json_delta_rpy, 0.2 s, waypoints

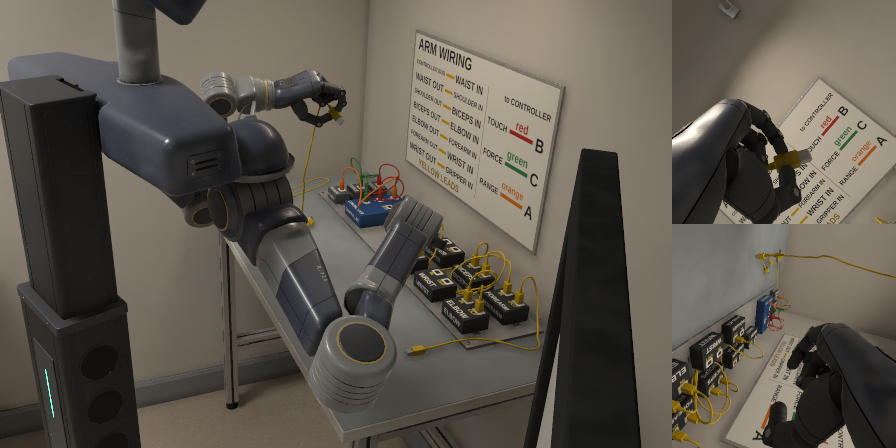R 459 -236 1053, 85 0 -53, 0 100 0, 23, tips 16 20 106, 16 73 108, 7 43 74, -10 40 66, -22 39 59. L 459 18 1228, 76 -22 -61, -46 48 -75, 4, tips 18 -32 107, 19 -58 109, 6 -45 63, -10 -43 56, -22 -41 51. Base. Camera -465 -982 1637, 61 66 -43, 74 -67 3

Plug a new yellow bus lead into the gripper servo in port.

{"right": {"position": {"x": 0.0, "y": -1.0, "z": -0.7}, "grip": 0.25, "thumb": {"thumb_x": -0.1, "thumb_y": -0.2, "thumb_z": 0.1}, "index": {"index_x": -0.3, "index_y": 0.1, "index_z": 0.0}, "middle": {"middle_x": 0.0, "middle_y": 0.1, "middle_z": -0.6}, "ring": {"ring_x": -0.1, "ring_y": 0.0, "ring_z": -0.2}, "little": {"little_x": 0.2, "little_y": 0.0, "little_z": 0.1}}, "left": {"position": {"x": -11.2, "y": -10.4, "z": 47.1}, "rotation": {"roll": 1.1, "pitch": -3.4, "yaw": -9.0}, "grip": 0.00, "thumb": {"thumb_x": 0.4, "thumb_y": -11.8, "thumb_z": -7.0}, "index": {"index_x": 1.8, "index_y": 15.0, "index_z": -10.0}, "middle": {"middle_x": 0.0, "middle_y": -0.1, "middle_z": 0.0}, "ring": {"ring_x": -0.1, "ring_y": -0.3, "ring_z": -0.2}, "little": {"little_x": 0.7, "little_y": 0.8, "little_z": 0.7}}, "base": {"forward": -0.2, "left": -0.3, "turn_left": 0.0}}
